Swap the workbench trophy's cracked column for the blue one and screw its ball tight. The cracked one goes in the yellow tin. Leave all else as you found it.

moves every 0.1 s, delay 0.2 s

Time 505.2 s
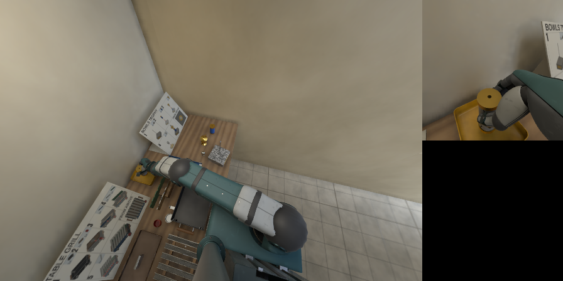C558 R382730337443579478462499593033t517519624i520568626m504568625e474624296

R506518499
R503512500
R501506500
hold
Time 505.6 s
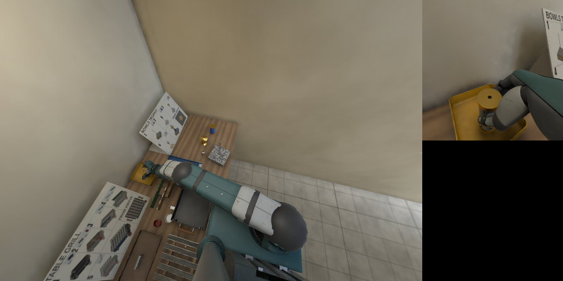C558 R384738336443579479461496592033t516519624i520568626m504568625e476631295

hold
Rt501517497i500488497m500495499
Rt500499500i500499500m500499500
Rt500498500i500502500m500502500
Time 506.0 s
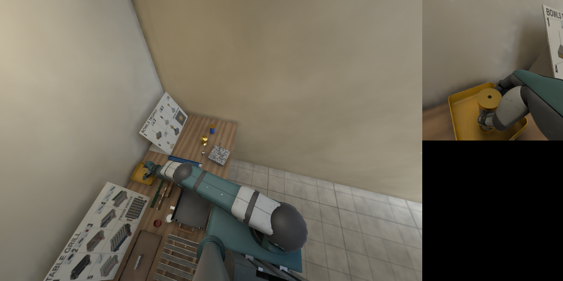C558 R384738337443579479461496592034t516519624i520568626m504568625e476631295

Rt500496500i499504500m500504500
R500501500t500492499i500513499m500511499
Rt499487500i500519499m500516500
Rt499493500i501513499m500512500
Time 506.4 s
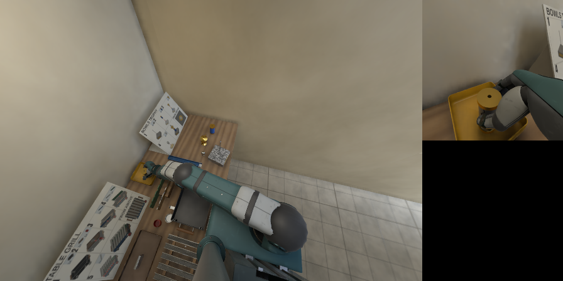C558 R384739337443579479461496592043t516515624i520573626m504573625e476631295

Rt499498500i501505500m500506500
hold
Rt500502500
Ri500499500
hold
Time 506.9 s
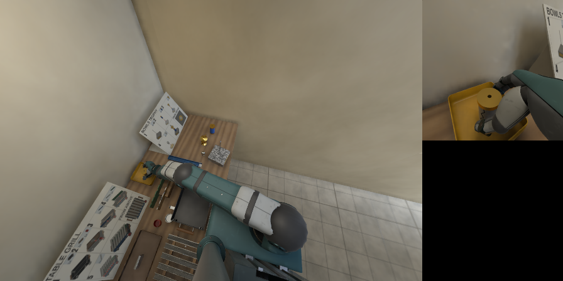C558 R384739337443579479461496592060t515509624i521585625m504585625e476631295

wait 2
R506492502t500492500i500508500m500508500
R512482504500501500500
R519467507500502500500
R523457508500503500500
R522448510499504500500
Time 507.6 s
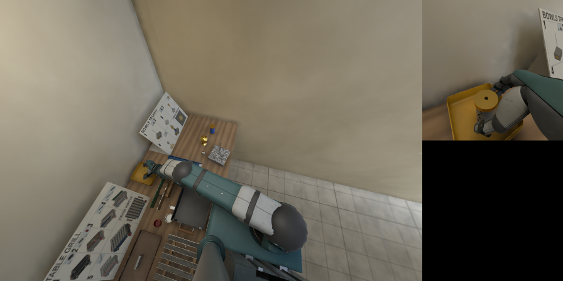C558 R387734338443580480462496592073t515503625i521591626m504591625e475621297

R523447513498505500500
R532459522499507500500
R544476532499509500500
R551489538499511500500
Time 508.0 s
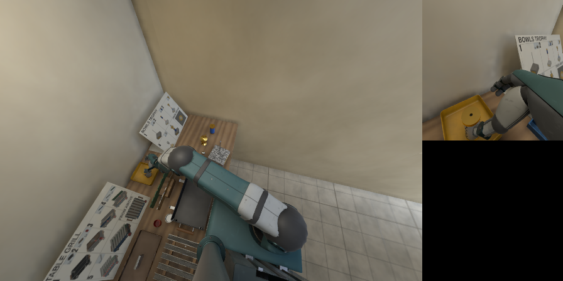C558 R397714343441579483468496595076t515501624i521592625m504592625e479598302

R553495540499511500500
R554499539500511500500
R554500540500512500500
R555501540499512500500
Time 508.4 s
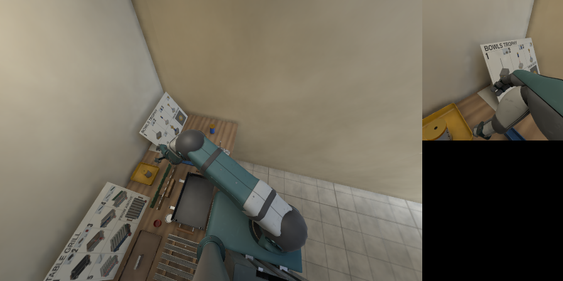C558 R418709358439579491483497598076t515501624i521592625m504592625e488591310

R555500541500512500500
R554500540500512500500
R554500540500512500500
R554500540500512500500
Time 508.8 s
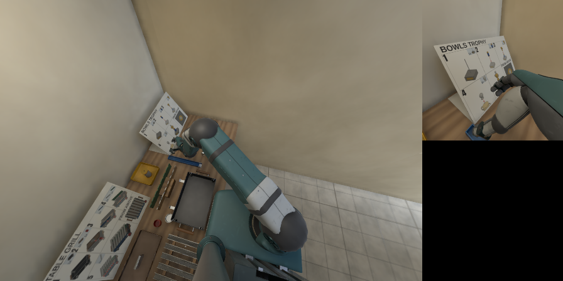C558 R439709375438578502500498600076t515501624i521592625m504592625e498590319

R555500541500513500500
R556500541500513500500
R555500540500512500500
R555500540500512500500
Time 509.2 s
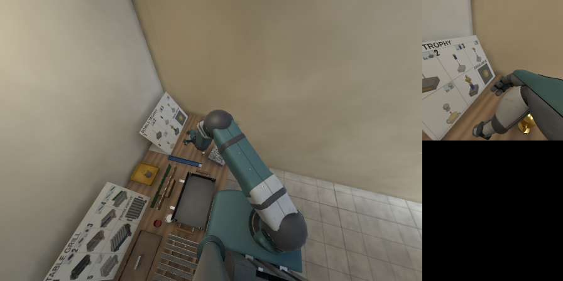C558 R461709391438578512517498599076t515501624i521592625m504592625e510590327

R555500540500512500500
R556500540500512500500
R556503539500511500500
R554509539500511500500
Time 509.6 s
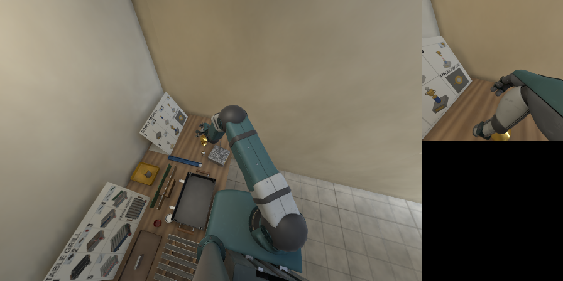C558 R483709408441578522533499594076t515501624i521592625m504592625e521592333

R551517538500510501500
R544529531500509501500
R534537523500507501500
R521535513500504501500
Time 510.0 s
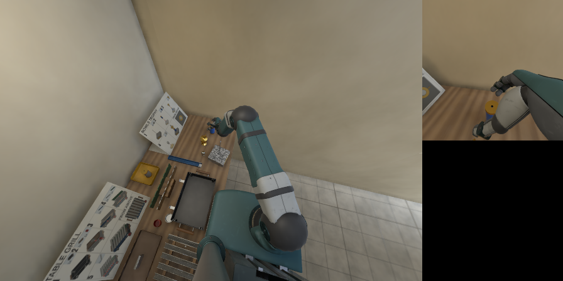C558 R503714424444577530547499588076t515501624i521592625m504592625e532602338

R511527506501502501500
R505515501
hold
R501500500500500500500
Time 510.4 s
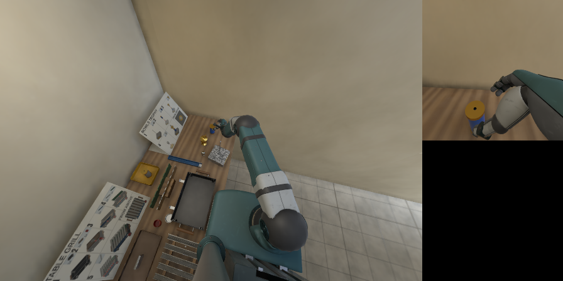C558 R510727428445577533552500586076t515501624i521592625m504592625e534615339

hold
hold
R496506502t500505500i500495500m500495500
R491513505500499500500
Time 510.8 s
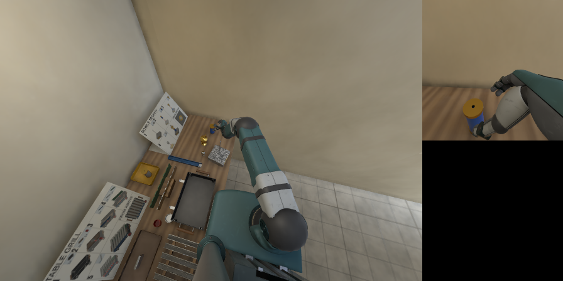C558 R511728428445577533552500586076t515501624i521592625m504592625e535615339

R486521508500498500500t500505500m500495500
R483523510500497500500t500505500i500495500m500495500
R484522508t500505500i500495500m500495500
R489516506i500495500m500495500
